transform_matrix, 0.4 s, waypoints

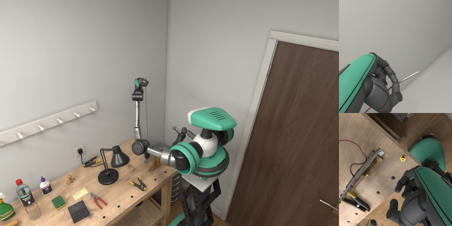R 351 -45 179, 2 93 -37, 6 -37 -93, 7, tips 18 31 106, 18 62 108, 6 44 74, -10 41 66, -22 39 60. L 552 32 793, 14 -99 -3, -97 -13 -19, 0, tips 18 -39 106, 19 -51 108, 7 -45 63, -10 -43 56, -22 -42 51. Base. Camera -566 968 1406, 58 -62 -52, -72 -70 3
right matrix: 0.998 0.056 0.020 0.351 0.003 -0.373 0.928 -0.045 0.059 -0.926 -0.373 0.179; gripper: 0.007; thumb: 0.018 0.031 0.106; index: 0.018 0.062 0.108; middle: 0.006 0.044 0.074; ring: -0.010 0.041 0.066; little: -0.022 0.039 0.060
left matrix: -0.186 -0.973 0.139 0.552 -0.056 -0.131 -0.990 0.032 0.981 -0.192 -0.030 0.793; gripper: 0.000; thumb: 0.018 -0.039 0.106; index: 0.019 -0.051 0.108; middle: 0.007 -0.045 0.063; ring: -0.010 -0.043 0.056; little: -0.022 -0.042 0.051
base: 0.000 0.000 0.000

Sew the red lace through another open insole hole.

right matrix: 0.998 0.056 0.020 0.351 0.002 -0.373 0.928 -0.045 0.060 -0.926 -0.372 0.179; thumb: 0.018 0.030 0.107; index: 0.018 0.063 0.108; little: -0.021 0.039 0.060
left matrix: -0.463 -0.886 -0.025 0.553 -0.303 0.185 -0.935 0.002 0.833 -0.425 -0.354 0.631; thumb: 0.020 -0.056 0.095; index: 0.023 -0.035 0.096; middle: 0.006 -0.045 0.063
